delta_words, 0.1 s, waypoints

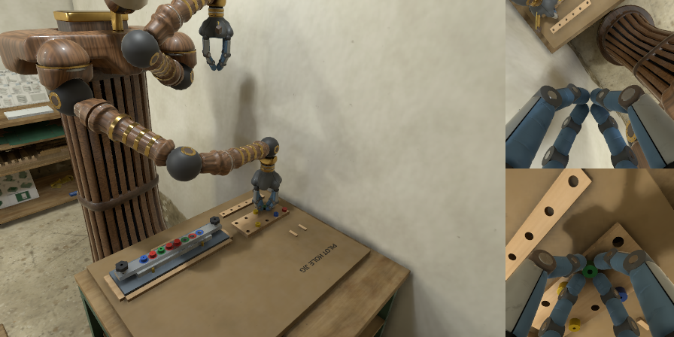R 90 808 1201, 0 100 0, 69 0 -72, 21, tips 0 -20 179, 22 0 179, 0 20 179, -22 0 179. L -136 246 1353, 0 100 0, -57 0 -82, 10, tips 0 14 179, 14 0 178, 0 -15 179, -14 0 178. Base. Camera 867, 2 46 89, 100 -4 0

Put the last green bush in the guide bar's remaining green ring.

R down 1 tipaway 0 close 7t500502500i494500500m500496500r505500500 L right 1 away 1 close 1i500500500m500500500r500500500 B500500500
